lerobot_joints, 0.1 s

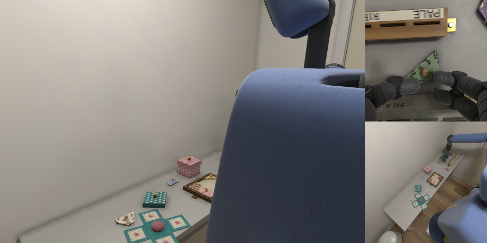R joints 113 60 -127 96 -72 9 26, 743 -544 39, 0 0 -100, -14 99 0, 19, tips 0 -21 158, 15 20 160, -15 20 160. Torso joints 618. Base. Camera -231 486 578, 82 -52 -24, -53 -84 2
{"j1.pos": 113.0, "j2.pos": 59.7, "j3.pos": -126.8, "j4.pos": 96.1, "j5.pos": -72.4, "j6.pos": 9.2, "j7.pos": 26.1, "grip.pos": 12, "thumb_x.pos": 0.0, "thumb_y.pos": -21.2, "thumb_z.pos": 158.2, "index_x.pos": 15.2, "index_y.pos": 19.7, "index_z.pos": 159.9, "middle_x.pos": -15.2, "middle_y.pos": 20.3, "middle_z.pos": 159.7, "t1.pos": 617.6, "forward.pos": 0.0, "left.pos": 0.0, "turn_left.pos": 0.0}

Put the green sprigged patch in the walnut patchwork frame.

{"j1.pos": 111.7, "j2.pos": 60.0, "j3.pos": -126.8, "j4.pos": 96.1, "j5.pos": -71.4, "j6.pos": 8.3, "j7.pos": 26.0, "grip.pos": 12, "thumb_x.pos": 0.0, "thumb_y.pos": -21.1, "thumb_z.pos": 158.4, "index_x.pos": 15.2, "index_y.pos": 19.8, "index_z.pos": 159.7, "middle_x.pos": -15.2, "middle_y.pos": 19.9, "middle_z.pos": 159.4, "t1.pos": 617.7, "forward.pos": 0.0, "left.pos": 0.0, "turn_left.pos": 0.0}
